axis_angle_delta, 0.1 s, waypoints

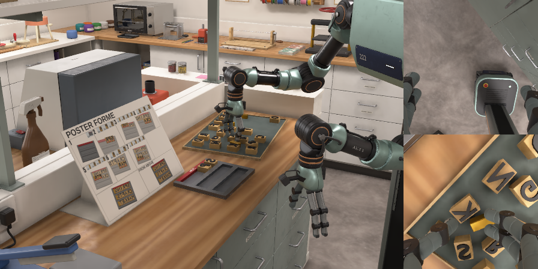R 431 -413 67, 0 -1 -100, 17 -98 1, 34, tips 0 -26 146, 12 25 147, -12 25 147. L 497 281 107, 0 0 -100, 0 -100 0, 126, tips 0 75 145, 12 -74 147, -12 -74 147. Base. Camera 1085 1268 760, -28 -89 -36, -95 30 0

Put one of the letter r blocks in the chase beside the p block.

right position: -3.8 -3.6 -0.1; rotation: 0.01 0.00 -1.00 29.0; gripper: 3.4; thumb: 0.0 0.0 0.0; index: 0.0 0.0 0.0; middle: 0.0 0.0 0.0
left position: 0.0 0.0 0.0; rotation: 0.17 -0.98 -0.02 0.1
base: 0.0 0.0 0.0
